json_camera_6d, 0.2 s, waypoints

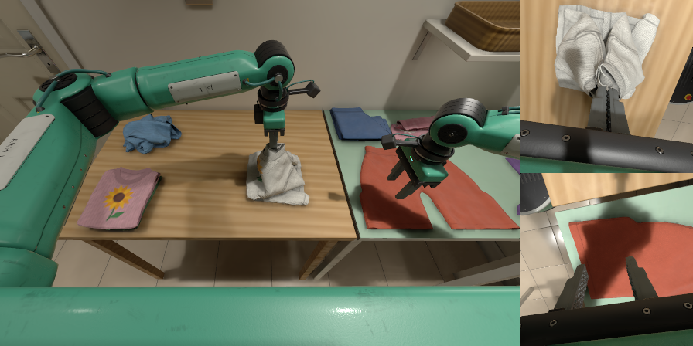R 362 34 558, -2 61 79, 0 -79 61, 49. L 37 -85 580, 5 60 80, 0 80 -60, 2. Base. Head 0 53. Camera 601, 0 -60 -80
{"right": {"position": [0.362, 0.034, 0.558], "rotation": [-1.000, -0.014, -0.010, 0.005, -0.793, 0.609], "gripper": 0.049}, "left": {"position": [0.037, -0.085, 0.580], "rotation": [0.999, -0.032, -0.040, 0.001, 0.799, -0.601], "gripper": 0.002}, "base": [0.000, 0.000, 0.000], "head": [-0.001, 0.921]}

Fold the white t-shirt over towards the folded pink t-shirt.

{"right": {"position": [0.362, 0.034, 0.558], "rotation": [-1.000, -0.013, -0.010, 0.005, -0.793, 0.609], "gripper": 0.049}, "left": {"position": [0.011, -0.092, 0.574], "rotation": [0.996, -0.057, -0.074, 0.000, 0.799, -0.601], "gripper": 0.002}, "base": [0.000, 0.000, 0.000], "head": [-0.003, 0.921]}
